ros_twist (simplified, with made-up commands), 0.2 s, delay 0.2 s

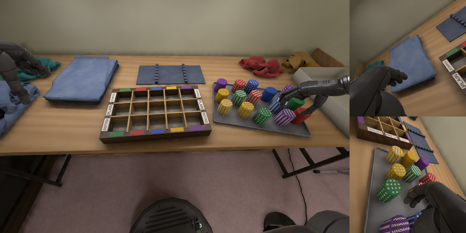R 389 -544 103, 0 0 -100, 77 64 0, 57, tips 15 11 125, 24 82 126, 6 83 126, -10 40 66, -21 39 60. L 496 283 237, 0 0 -100, -100 0 0, 96, tips 15 12 123, 21 -106 124, 4 -106 125, -13 -107 122, -28 -104 102. Base. Head -11 43. Camera 152 -18 468, 60 -14 -79, -19 -98 3

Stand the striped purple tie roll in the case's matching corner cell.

right_twist: {linear: {x: 0.000, y: 0.000, z: 0.000}, angular: {x: 0.00, y: 0.00, z: 0.00}}
right_gripper: {position: 0.057}
right_thumb: {thumb_x: 0.000, thumb_y: 0.000, thumb_z: 0.000}
right_index: {index_x: 0.000, index_y: 0.000, index_z: 0.000}
right_middle: {middle_x: 0.000, middle_y: 0.000, middle_z: 0.000}
right_ring: {ring_x: 0.000, ring_y: 0.000, ring_z: 0.000}
right_little: {little_x: 0.000, little_y: 0.000, little_z: 0.000}
left_twist: {linear: {x: 0.000, y: 0.000, z: 0.000}, angular: {x: 0.00, y: 0.00, z: 0.00}}
left_gripper: {position: 0.096}
left_thumb: {thumb_x: 0.000, thumb_y: 0.000, thumb_z: 0.000}
left_index: {index_x: 0.000, index_y: 0.000, index_z: 0.000}
left_middle: {middle_x: 0.000, middle_y: 0.000, middle_z: 0.000}
left_ring: {ring_x: 0.000, ring_y: 0.000, ring_z: 0.000}
left_little: {little_x: 0.000, little_y: 0.000, little_z: 0.000}
cmd_vel: {linear: {x: 0.000, y: 0.000}, angular: {z: 0.00}}
head: {pan: 0.00, tilt: 0.00}
